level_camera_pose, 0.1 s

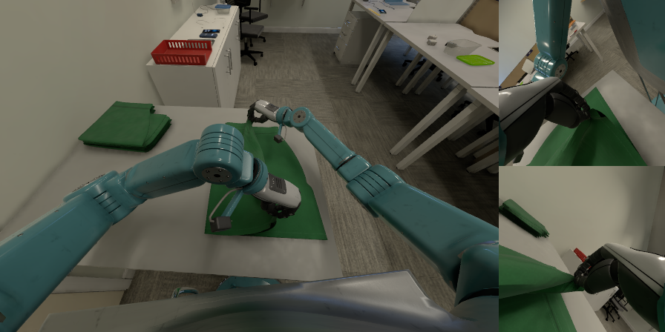R 13 439 552, -45 80 40, -59 -60 54, 0, tips 16 46 122, 21 57 125, 3 53 123. L 63 382 140, 0 100 0, -100 0 -3, 0, tips 16 -44 123, 22 -56 125, 4 -51 123. Base. Head -6 54. Camera 521, 0 81 58, 100 0 0
R503610388455580540441440554000t500500500i500500500m500500500 L516595285500600500400500497000t500500500i500500500m500500500 B500500500 E500500

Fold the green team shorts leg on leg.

R505612388455580540441440553000t505531481i498475488m501491495 L520599285500600500400500498000t504466480i497525487m501509495
